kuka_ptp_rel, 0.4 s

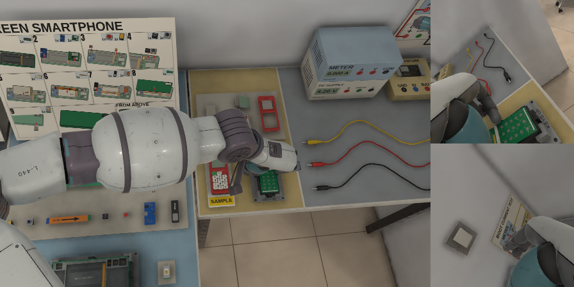R joints 32 110 37 137 -116 84 -8, 634 -365 422, 91 25 -34, 16 -95 -27, 119, tips 21 -14 152, 30 130 154, 6 130 155. L joints 140 33 -108 121 98 -38 -16, 566 -95 27, 12 -2 -99, 13 99 0, 19, tips 24 -30 134, 26 -85 136, 8 -55 88. Torso joints 281. Camera 296 161 861, 40 -15 -90, -23 -97 6

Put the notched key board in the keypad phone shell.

R: PTP_REL {A1 0.09, A2 -0.20, A3 -0.06, A4 0.00, A5 -0.04, A6 0.03, A7 -0.15}
L: PTP_REL {A1 0.04, A2 -0.10, A3 -0.05, A4 0.05, A5 -0.14, A6 0.03, A7 0.22}
L: GRIP(18.0)
L: SET_thumb({thumb_x -0.2, thumb_y 3.1, thumb_z 1.0})
L: SET_index({index_x -0.6, index_y -4.1, index_z 1.4})
